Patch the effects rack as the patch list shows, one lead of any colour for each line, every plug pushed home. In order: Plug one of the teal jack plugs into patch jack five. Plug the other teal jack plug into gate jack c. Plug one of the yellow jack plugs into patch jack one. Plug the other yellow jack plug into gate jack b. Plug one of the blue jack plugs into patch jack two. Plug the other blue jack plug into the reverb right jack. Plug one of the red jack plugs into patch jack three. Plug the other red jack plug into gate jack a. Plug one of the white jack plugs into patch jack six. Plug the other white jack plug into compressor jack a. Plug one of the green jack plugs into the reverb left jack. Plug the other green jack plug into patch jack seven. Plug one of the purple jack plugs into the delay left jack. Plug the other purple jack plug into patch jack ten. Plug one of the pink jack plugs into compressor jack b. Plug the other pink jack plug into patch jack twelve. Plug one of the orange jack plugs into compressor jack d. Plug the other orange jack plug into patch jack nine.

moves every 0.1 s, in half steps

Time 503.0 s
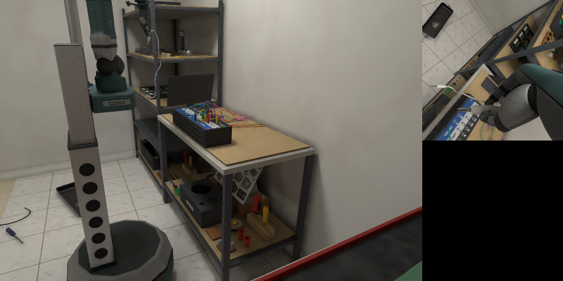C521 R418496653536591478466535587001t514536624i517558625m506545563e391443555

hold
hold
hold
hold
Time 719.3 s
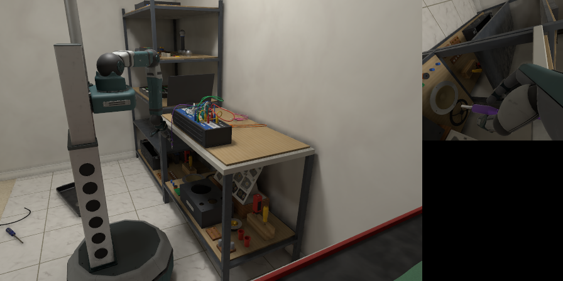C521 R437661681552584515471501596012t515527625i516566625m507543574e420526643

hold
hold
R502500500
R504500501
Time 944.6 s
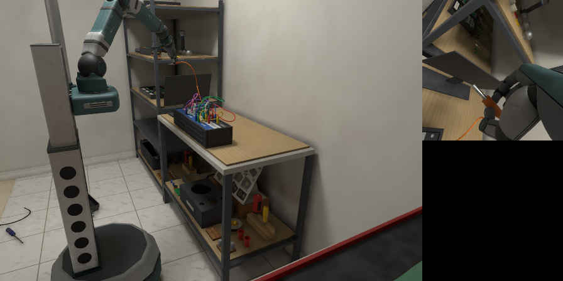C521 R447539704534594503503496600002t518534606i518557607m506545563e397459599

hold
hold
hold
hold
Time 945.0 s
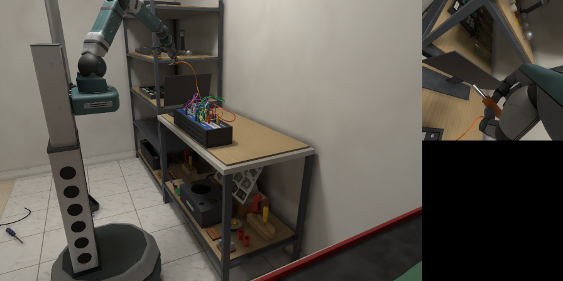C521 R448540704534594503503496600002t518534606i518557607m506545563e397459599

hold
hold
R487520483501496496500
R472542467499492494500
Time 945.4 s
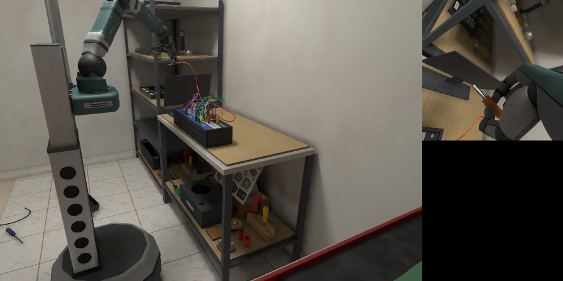C521 R447541703535594503502496600002t518534606i518557607m506545563e397459598

R463554455500488492500
R461556453500488490500
R463562453500486490500
R463568455498486489500
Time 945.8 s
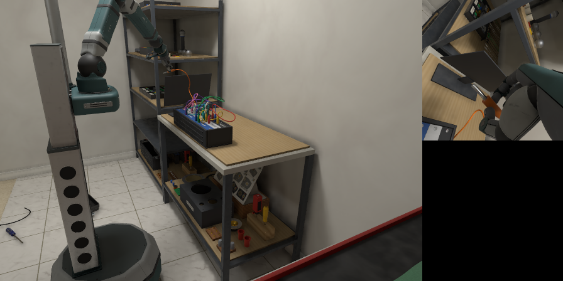C521 R439553694541591507493496600002t518534606i518557607m506545563e394456595

R467574456501486488500
R468580458501486488500
R472586461501488488500
R475588464501488488500
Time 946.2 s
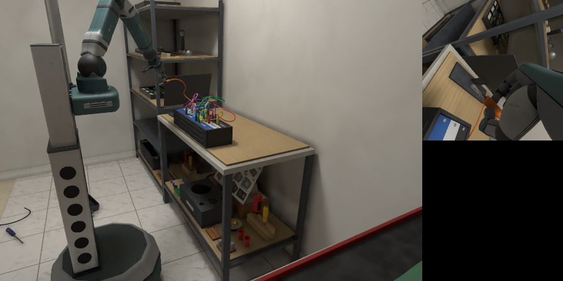C521 R433568686548587511483496599002t518534606i518557607m506545563e393457597

R479590465503488486500
R481590467503488486500
R484592470503488486500
R489592475503488484500
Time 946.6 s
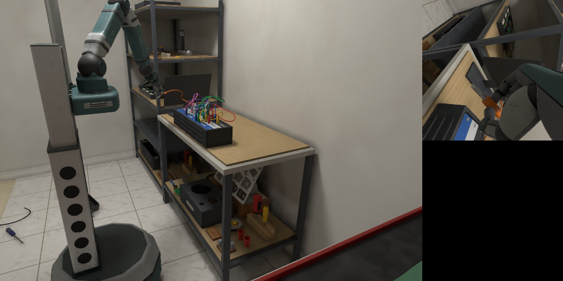C521 R430587679555582517475496597002t518534606i518557607m506545563e396464606

R493592478503490484500
R496592481505490485500
R498590483505490485500
R499590487505492485500t501507496i501494497
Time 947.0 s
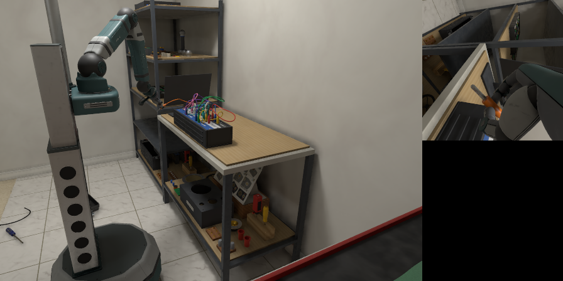C521 R429606675562574524467497594002t518534606i518557607m506545563e401479618

R500586490505492485500
R502586490505492485500
R506582493505494485500
R505580495505494487500
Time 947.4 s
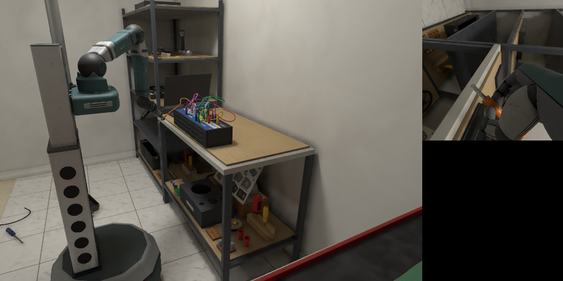C521 R430623674568566530462497593002t518534606i518557607m506545563e405498628

R505578497505496487500
R507576497505496489500
R508572500505496489500
R508568500505496489500
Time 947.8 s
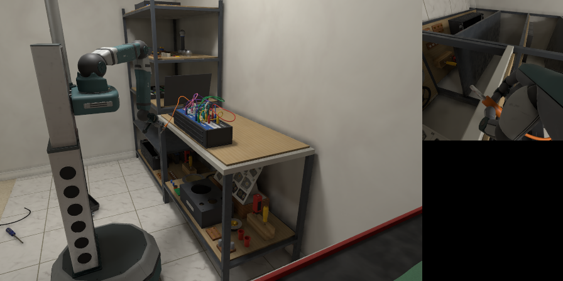C521 R431638674573559534459497591002t518534606i518557607m506545563e408516632

R506564499505496489500
R506562501504498491500
R506560501504498491500
R506556501504498491500
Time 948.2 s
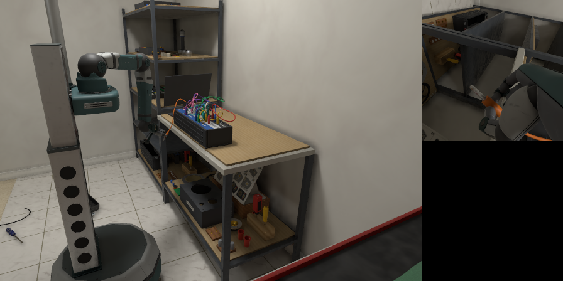C521 R433651674576552537457498590002t518534606i518557607m506545563e409532632

R502536500
hold
hold
hold
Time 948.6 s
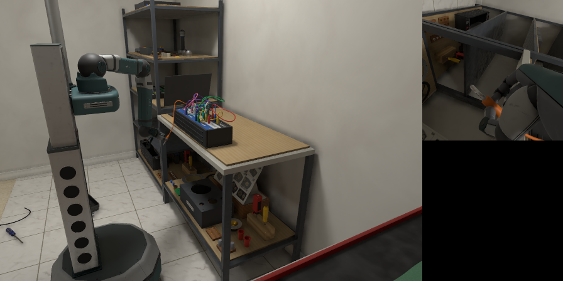C521 R433656674577550539457498590002t518534606i518557607m506545563e409538632

hold
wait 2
R502500502
hold
hold
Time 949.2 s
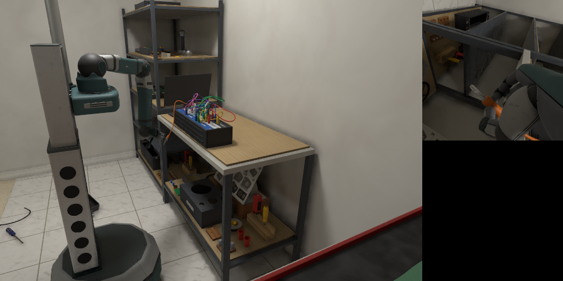C521 R434656675577550538457498590002t518534606i518557607m506545563e409538632

hold
Rt500503499i500496499
R498498498t500500499i500499500
R487490493500498500500t500498500i500502500
R476482489500496500500t500496500i500504499
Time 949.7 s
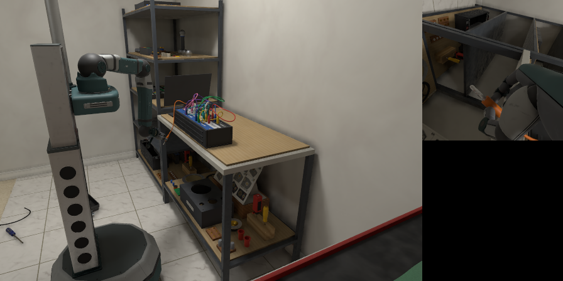C521 R433655674577550539456498590003t518533606i518559608m506545563e408537632

R470474487498498508500t499493500i499508499m500499503
R472470490497502516500t499493500m500500506
R478468497497506522500t499498500m500498507
R483468502496508526500i500501500m500500506
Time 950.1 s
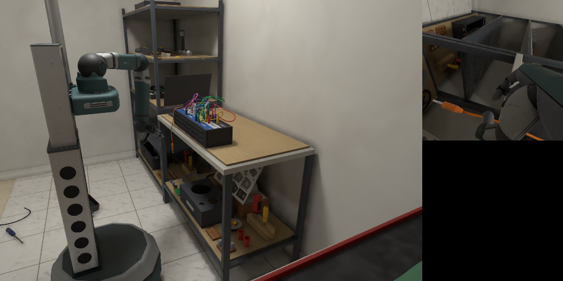C521 R427650672573556538456496590014t518526606i517566607m506544567e406529634

R485468503494510527500m500500505
R487470503494510527500
R492480500496508518500m500500503
hold
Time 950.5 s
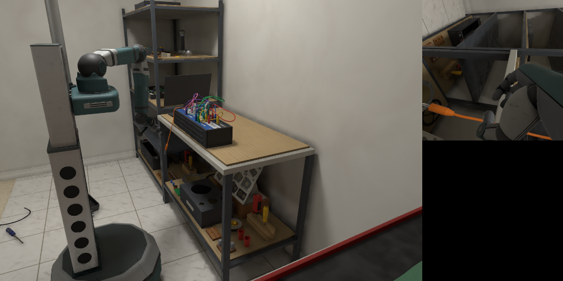C521 R424644672564571531464492593012t517528606i518566607m506543573e405518633

Rm500500501
hold
hold
hold
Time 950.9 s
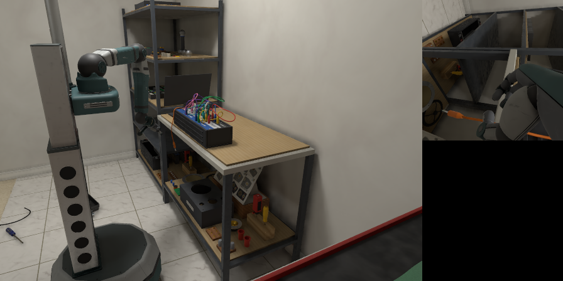C521 R424644672564571531464492593012t517528606i518566607m506543574e405518633

Rt500500501i500500501
Rt501497505i499505508
Rt500484515i497519516
Rt500470517i498532515
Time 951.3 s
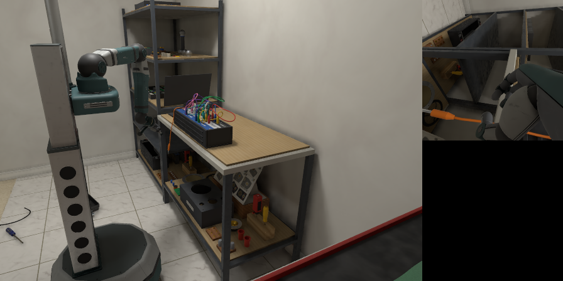C521 R424644672564571531464492593019t518524612i516573616m506543574e405518633

Rt500467512i499532508
Rt500475504
Rt498488499i501508499
Rt497494499
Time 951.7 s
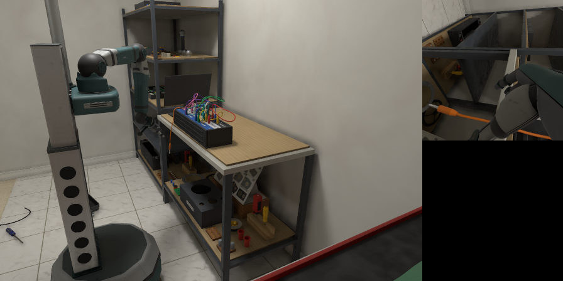C521 R424644672564571531464492593069t517490624i515605624m506543574e405518633

Ri500501500
hold
Rt500511501i500490501
Ri500488501
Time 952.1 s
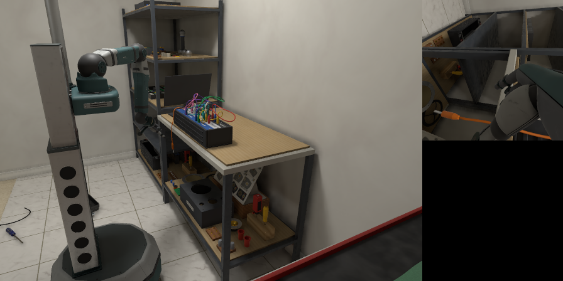C521 R424644672564571531464492593069t515490624i515603625m506543574e405518633

Rt500515501i500487501
Rt500512500i500487500
Rt500513500i500487500
Rt500513500i500488500
